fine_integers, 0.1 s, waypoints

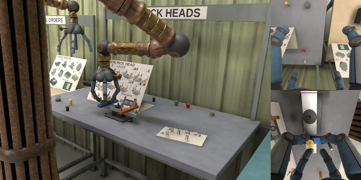R 399 5 95, 1 0 -100, -71 70 0, 51, tips 0 -39 181, 31 -1 179, 0 31 179, -32 0 179. L 567 472 318, 0 0 -100, -73 68 0, 195, tips 0 110 179, 110 0 179, 0 -109 179, -110 0 179. Base. Camera -524 -940 507, 76 60 -26, 63 -78 3
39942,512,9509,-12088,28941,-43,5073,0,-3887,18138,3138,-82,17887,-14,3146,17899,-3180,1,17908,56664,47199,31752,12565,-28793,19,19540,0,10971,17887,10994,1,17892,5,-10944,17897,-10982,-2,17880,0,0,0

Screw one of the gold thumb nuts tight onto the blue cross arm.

41468,-460,9403,-12007,29080,22,4190,0,-3000,17811,3100,45,17892,-8,3169,17909,-3163,9,17911,56527,46953,31915,12556,-28826,34,19540,0,10966,17888,11035,4,17866,-1,-10982,17880,-10983,-3,17879,-23,14,5
